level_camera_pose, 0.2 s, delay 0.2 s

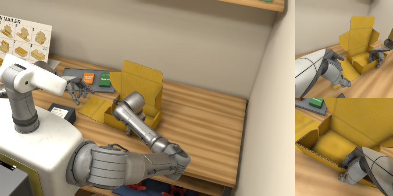R -8 1294 1206, -23 94 -26, 46 34 82, 13, tips 15 31 135, 23 60 132, 6 61 130, -11 62 129. L -242 1185 1302, 46 82 -35, -61 0 -80, 57, tips 13 -20 138, 26 -114 134, 6 -72 129, -12 -55 118. Base. Camera 2111, 4 67 74, 100 -6 0
R498823552477594474546534582013t500500500i500500500m500500500r500500500 L439796576546582465439500420057t500500500i500500500m500500500r500500500 B500500500

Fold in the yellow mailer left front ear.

R498827551475593472546537581021t501502500i501509503m501510505r500504502 L440797576546582465439500420104t496531496i500501500m501459506r501442513
